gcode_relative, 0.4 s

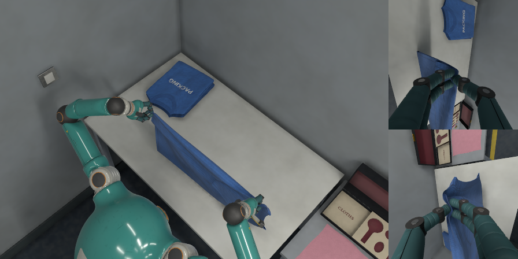R 405 -314 412, 64 -1 -77, -77 1 -64, 0, tips 0 -12 144, 12 1 147, -12 3 146. L 409 307 413, 64 -1 -77, 77 0 64, 0, tips 0 6 145, 12 -5 146, -12 -6 146. Base. Camera -171 -560 1801, 39 40 -83, 71 -71 0

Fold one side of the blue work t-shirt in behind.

T1 G91 G1 X-22.3 Y-0.1 Z34.8 A0.3 B-6.0 C0.1 S0.1
T2 G91 G1 X-22.7 Y0.8 Z34.4 A-0.1 B-5.9 C0.1 S0.0
